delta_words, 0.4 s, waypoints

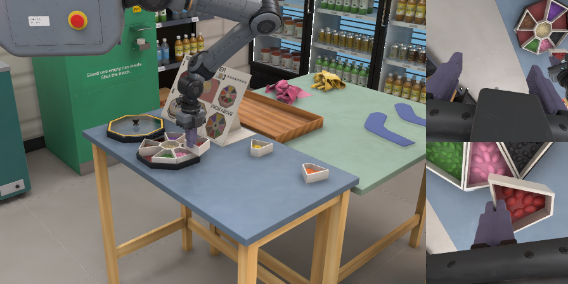R -76 728 1543, 0 100 0, 77 0 64, 2. L -372 386 1636, 0 100 0, 100 0 10, 94. Base. Camera 1674, 0 42 91, 100 0 0

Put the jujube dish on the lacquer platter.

R left 150 down 4 away 24 cw 1 close 2 L right 0 tipaway 0 B500500500
